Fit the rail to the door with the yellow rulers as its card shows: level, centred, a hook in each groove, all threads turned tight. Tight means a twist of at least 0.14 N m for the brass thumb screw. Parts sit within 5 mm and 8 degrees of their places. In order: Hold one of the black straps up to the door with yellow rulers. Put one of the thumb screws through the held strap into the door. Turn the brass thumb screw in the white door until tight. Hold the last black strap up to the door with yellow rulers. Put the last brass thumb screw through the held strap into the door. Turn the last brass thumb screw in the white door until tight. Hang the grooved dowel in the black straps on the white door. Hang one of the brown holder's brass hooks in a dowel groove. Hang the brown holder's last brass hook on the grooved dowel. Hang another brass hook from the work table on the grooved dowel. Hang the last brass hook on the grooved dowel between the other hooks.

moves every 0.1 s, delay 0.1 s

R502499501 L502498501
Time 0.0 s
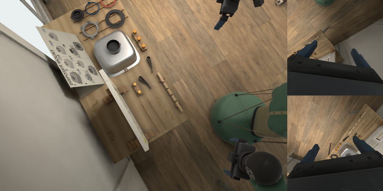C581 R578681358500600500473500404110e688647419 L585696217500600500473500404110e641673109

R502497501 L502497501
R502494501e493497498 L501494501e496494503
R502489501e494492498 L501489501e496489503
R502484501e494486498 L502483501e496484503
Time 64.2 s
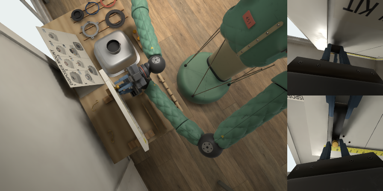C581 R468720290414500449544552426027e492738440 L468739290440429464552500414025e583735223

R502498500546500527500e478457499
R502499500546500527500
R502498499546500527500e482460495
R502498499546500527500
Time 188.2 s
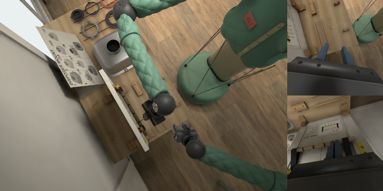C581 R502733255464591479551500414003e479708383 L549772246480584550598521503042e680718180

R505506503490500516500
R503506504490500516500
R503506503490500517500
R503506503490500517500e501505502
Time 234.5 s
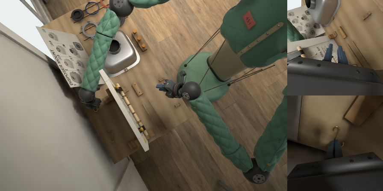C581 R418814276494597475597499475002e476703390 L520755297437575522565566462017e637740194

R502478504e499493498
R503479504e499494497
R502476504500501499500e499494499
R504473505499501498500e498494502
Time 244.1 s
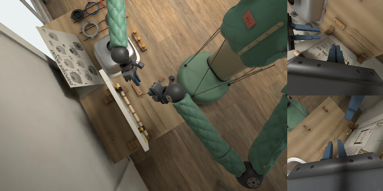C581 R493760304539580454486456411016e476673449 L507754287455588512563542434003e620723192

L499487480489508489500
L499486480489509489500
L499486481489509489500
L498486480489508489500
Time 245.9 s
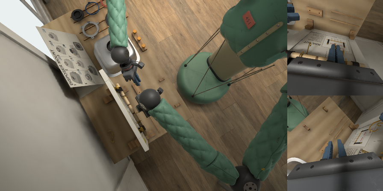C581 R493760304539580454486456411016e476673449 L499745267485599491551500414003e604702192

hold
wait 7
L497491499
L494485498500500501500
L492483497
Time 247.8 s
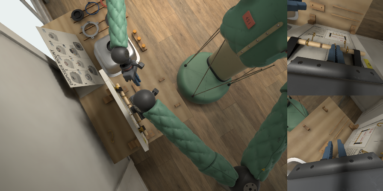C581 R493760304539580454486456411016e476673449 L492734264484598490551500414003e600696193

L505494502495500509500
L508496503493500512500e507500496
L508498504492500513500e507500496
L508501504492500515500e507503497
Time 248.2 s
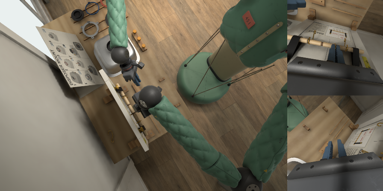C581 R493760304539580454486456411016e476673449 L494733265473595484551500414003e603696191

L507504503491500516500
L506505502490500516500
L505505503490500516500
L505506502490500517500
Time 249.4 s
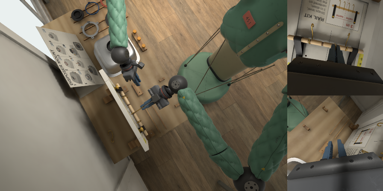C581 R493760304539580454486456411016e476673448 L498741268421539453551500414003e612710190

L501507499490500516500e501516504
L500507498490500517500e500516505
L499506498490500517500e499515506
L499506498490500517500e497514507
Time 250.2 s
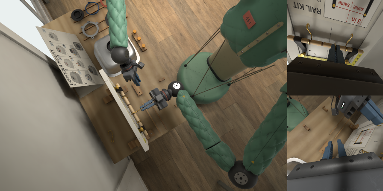C581 R493760304539580454486456411016e476673448 L496748267415484449551500414003e610721195

L497504497490500516500e491511510
L497505497490500517500e489511511
L496504497490500517500e488511512
L496503496490500517500e487510512
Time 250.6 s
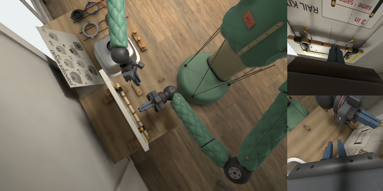C581 R493760304539580454486456411016e476673448 L494750265422457454551500414003e606725199

L496503496490500516500e492518514
L495504496491500516500e501529515
L496505497492500515500e505534517
L499502498494500510500e503523512
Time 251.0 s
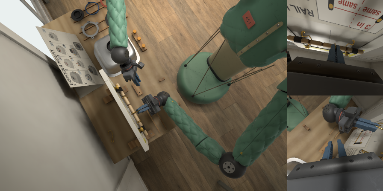C581 R493760304539580454486456411016e476673448 L491753264436434461551500414003e606735205

hold
hold
hold
L501499499500500500519
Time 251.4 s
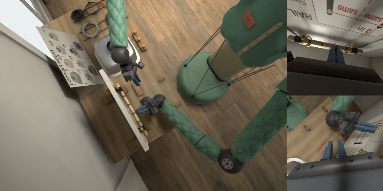C581 R493760304539580454486456411016e476673449 L491753264440429464551500414003e607737205

hold
hold
hold
hold
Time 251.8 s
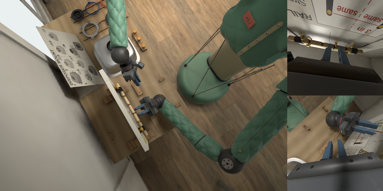C581 R493760304539580454486456411016e476673448 L491753263440429464551500414022e607737205

hold
L503499501
L504500502
L507502503
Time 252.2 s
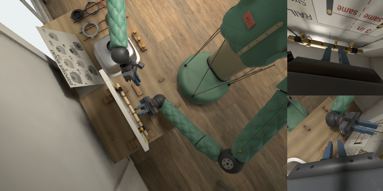C581 R493760304539580454486456411016e476673448 L491753264440429464551500414022e607737205

L512504506e505511504
L515505507e512519505
L515506508e513520506
R499498502 L515505504501500499500
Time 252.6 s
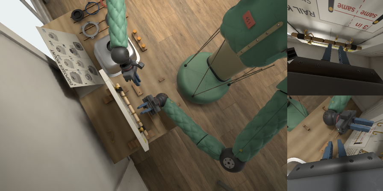C581 R493760304539580454486456411016e476673448 L496756266439429464551500414022e612743206

R495498506499501501500 L515503498503500498500
R488497514497501500500 L518501488506499496500
R479494523494501500500 L523501477510499493500
R472492530493502500500e512512534 L527501469513499491500e534494481
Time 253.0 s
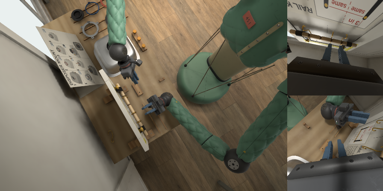C581 R488759309538578450485452414016e479675457 L503757262435437457552504415022e621744203

R469492534492502500500e514511536 L530501465515499490500e537490479
R467492535492502500500e515512533 L531501464515499490500e538489479
R465493536492502500500e516513532 L532503463515498489500e541488479
R468492533492502500500e515512527 L531502464515498489500e540486481
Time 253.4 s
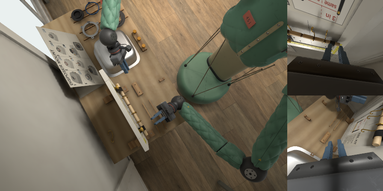C581 R473757324537571440482442420016e486679474 L516759247428458445555514418022e638739193

R469492532493502500500e513510523 L531502464516498489500e542483482
R475494527494501500500e510508516 L532503464515499490500e542481483
R483495517496501500500 L532503465515499490500e541478484
R492497509498501500500 L532503465515498489500e542476485
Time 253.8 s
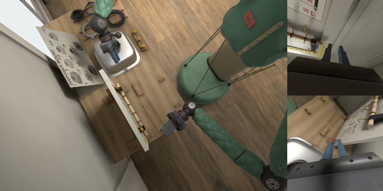C581 R462755336535565433480435426016e492681483 L529760232425483437560523423022e658730185

R498497502499500500500 L531502466515498489500e541474487
L532503466515499490500e542471488
L530502468514499491500e539471490
L525502474512499492500e531475493
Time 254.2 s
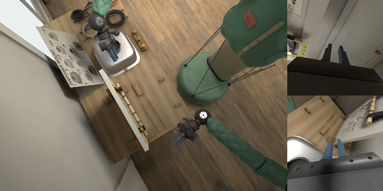C581 R461754336536565433480435427016e492681484 L540762220425506434564529429022e672721181

L518501482508499494500
L510499491504499496500
hold
L502499499
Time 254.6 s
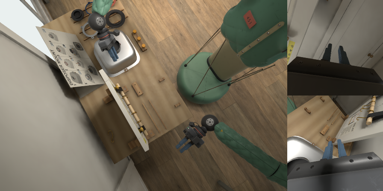C581 R461754336535565433480435427016e492682484 L546762213427519435568531433022e683713179

hold
hold
B502501500
B506504499
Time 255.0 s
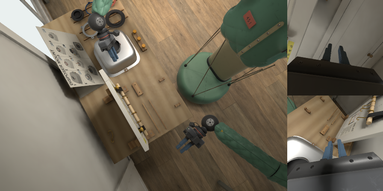C581 R461754336536565433480435427016e492682484 L546762213427519434568530433022e684713178

B511508497
B517512495
B523515494
B528519493
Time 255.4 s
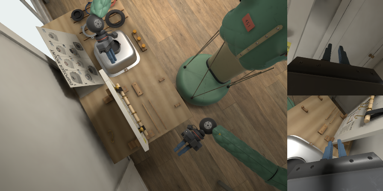C581 R458754332535565432479435427016e491682480 L542762208426518435567530432022e680713174

B532522492
B535524491
B537524491
B537524491
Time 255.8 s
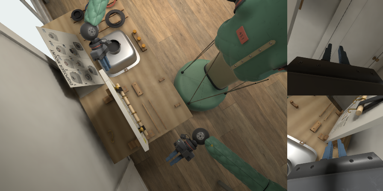C581 R449754320533565431477435427016e486682467 L529763194424519437565530431022e665713155

B537525491
B535524491
B532521492
B529519493
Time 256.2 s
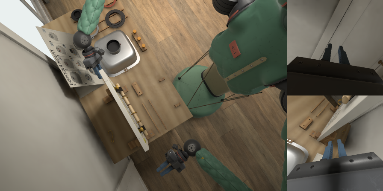C581 R440754309531565431476435428016e481681455 L517763181423519439563531429022e652712138

B524516495
B518513496
R501498502 B512508497
B505504498
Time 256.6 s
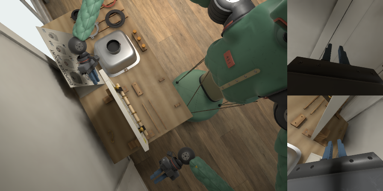C581 R435754303530565430475435428016e478681449 L511763174422519440562531428022e645712129

hold
hold
hold
hold
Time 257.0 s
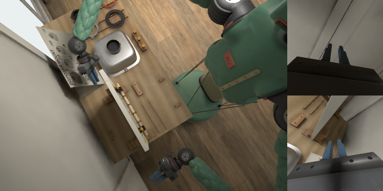C581 R436754304530565430475435429016e478681448 L511762174422518440562530428022e645712129

L499500499
hold
hold
hold
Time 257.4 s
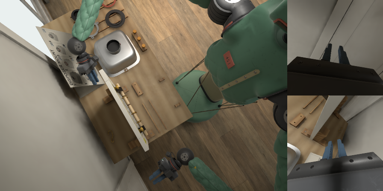C581 R435754303530565430474435429016e478682448 L510762174422519440562530428022e644713129

hold
hold
L499501500502500500528
L496504500505501499500
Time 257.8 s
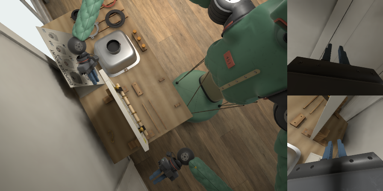C581 R435754303530565430475435429016e478682448 L510762174422519440562531428022e644713129

L491508501510502498500
L488511501515503497500
L486513501517504496500
L486513501518504496500
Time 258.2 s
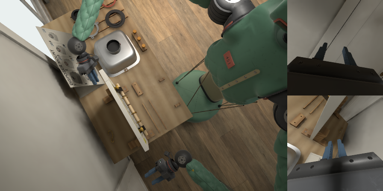C581 R435754303530565430475435429016e478682448 L505767174421533449561542433050e644712129

L486514502518504495500
L485514503518504495500e491494498
L484513503518504495500
L484512504517503495500
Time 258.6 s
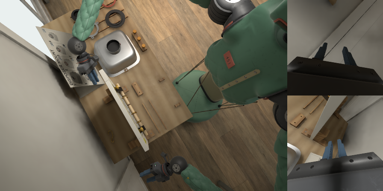C581 R435754303530565430475435429016e478681448 L498774176421550464561554442050e642709128

L485511504517501493500
L485510506517501492500
L485509506516500492500
L484509508516499491500e474497500
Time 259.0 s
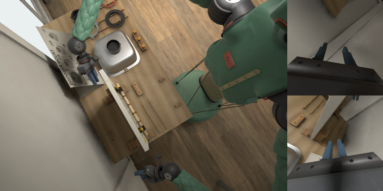C581 R435754303530565430475435429016e478681448 L491779178427565479567560456050e637709128

L484507508515498490500e470495500
L484506509515497489500e468495501
L484506512514496488500
L483506514513496488500
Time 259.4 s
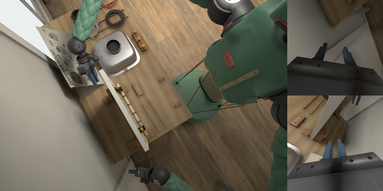C581 R435754303530565430475435429016e478681448 L484782182439579492577557472050e625706128

L481506518512495488500
L480506521512494487500
L479506525511493487500e451506513
L477506529510491487500e447507516
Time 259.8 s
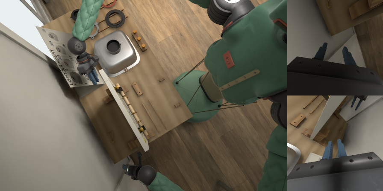C581 R435754303530565430475435429016e478681448 L475785190455589502588545488050e609708131

L475507533508490487500e444511520
L474508535507490488500e444513524
L473508539506489487500e442513528
L473508541506488487500e441513532
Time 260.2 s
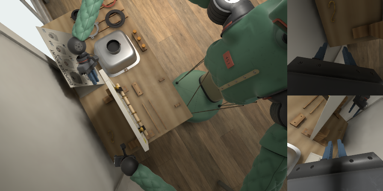C581 R435754304530565430475435429016e478681448 L463789205472596506596528506050e587712140

L472508543506487487500e441514536
L473507542505488487500e445515539
L474508541505489488500e447514541
L477511537504490489500e454514540
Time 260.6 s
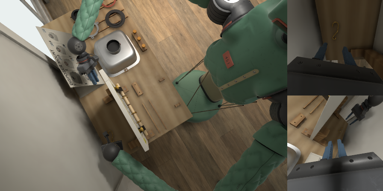C581 R435754304530565430475435429016e478681448 L452793221488599510597510523050e570716151

L483517527503492492500e466515534
L492522514502496496500e481516524
L498520505
L500513502
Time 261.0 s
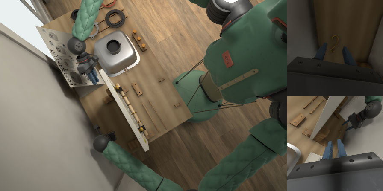C581 R435754304530565430475435429016e478681448 L446801231497599514595498532050e557721162

L501506500
hold
hold
hold
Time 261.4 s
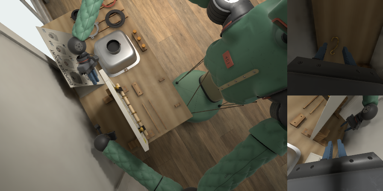C581 R435754304530565430475435429016e478681449 L445804231497599514595499532050e557723164

hold
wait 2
L502498498
hold
hold
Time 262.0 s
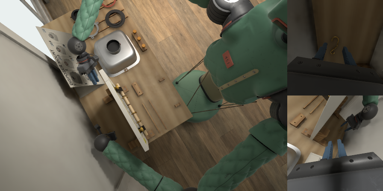C581 R435754304530565430475435429016e478681448 L446804231497599514595499532050e557723164

hold
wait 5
L501501500500499500492
L501505501
L500511502
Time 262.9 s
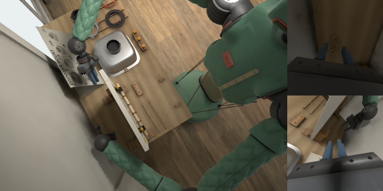C581 R435754304530565430475435429016e478681448 L446805231497599514594499533042e557724164

L500515503500500501500
L500517503
L501516502
L501513502e492506511
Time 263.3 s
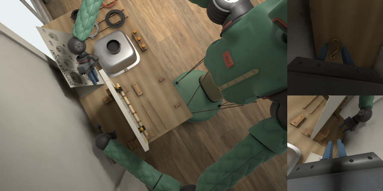C581 R435754304530565430475435429016e478681448 L445812232496599514594499533042e557728167

L501509501
L500504501
L501502500
L501500500
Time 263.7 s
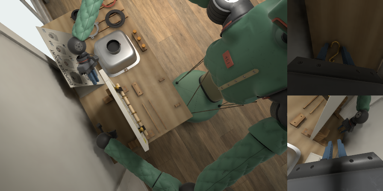C581 R435754304530565430475435429016e478681448 L445815233496599514594499533042e556728168

hold
L502499499500500500460
L501499499500500500460
L501499500500500500460
L502499500500500500471
